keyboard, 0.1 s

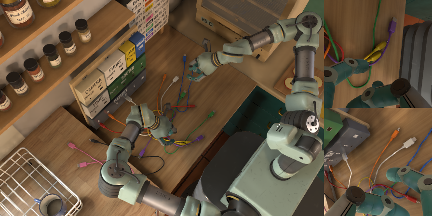R 143 1144 755, -63 76 16, 74 64 -19, 32, tips 0 28 103, 19 11 146, -19 11 147. L 82 1240 495, 56 83 0, 83 -56 2, 33, tips 0 -28 102, 20 -12 146, -20 -12 147. Base. Camera 1333, 2 89 45, 100 -2 0

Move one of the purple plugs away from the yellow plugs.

L> d3 q1
